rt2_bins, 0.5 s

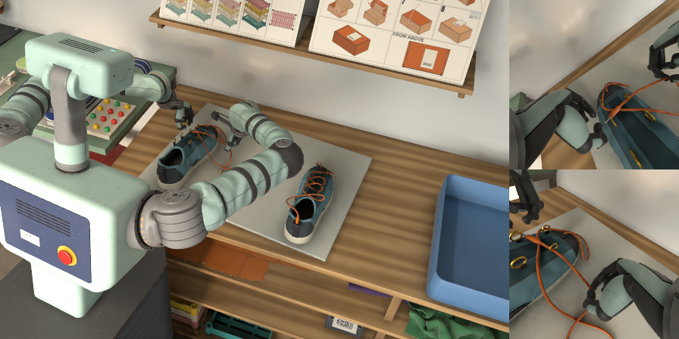R 614 -81 49, -34 27 -90, 94 6 -33, 0, tips 15 31 91, 16 43 92, 5 37 56. L 618 72 76, -18 -27 -95, -98 0 18, 6, tips 15 -26 91, 15 -53 92, 5 -36 63. Base. Camera -445 -618 1123, 66 28 -70, 43 -90 5

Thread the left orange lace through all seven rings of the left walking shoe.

0 128 128 128 128 128 128 255 128 128 128 128 128 128 128 128 128 126 120 122 86 137 142 238 128 128 128 128 128 128 128 128 128 128 128 128
